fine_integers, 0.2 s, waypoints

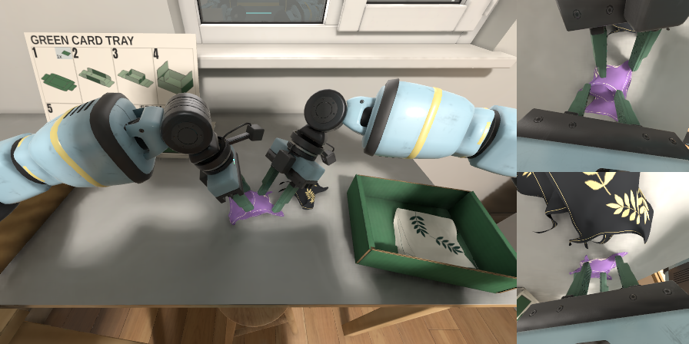R 502 -27 797, -31 47 -83, -83 -56 -1, 44. L 507 27 796, 5 -37 -93, -98 -17 2, 44. Base. Head 0 46. Camera 240 0 1147, 70 0 -71, 0 -100 0
50161,-2708,79674,-24425,12890,7395,4425,50689,2731,79626,21868,-18321,4084,4366,0,0,0,-10,7986

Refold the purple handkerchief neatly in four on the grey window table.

50168,-2687,78281,-24538,12964,7342,4428,50646,2987,79228,21866,-18308,4057,4668,7,-9,-3,-10,7978
